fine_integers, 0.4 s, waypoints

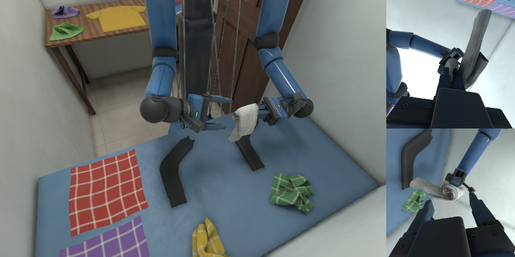R 389 -124 997, 12 93 -33, -46 35 82, 76. L 398 -31 971, -16 -98 11, 98 -17 -8, 9. Base. Camera 718 -380 1444, -55 25 -79, 39 92 2
38852,-12394,99682,-4450,22574,15395,7634,39792,-3098,97052,12037,11106,-14447,887,0,0,0

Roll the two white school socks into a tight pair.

39112,-12633,99657,-6617,23281,12749,7476,39654,-3005,95875,12287,11180,-14250,476,-2,-8,-6
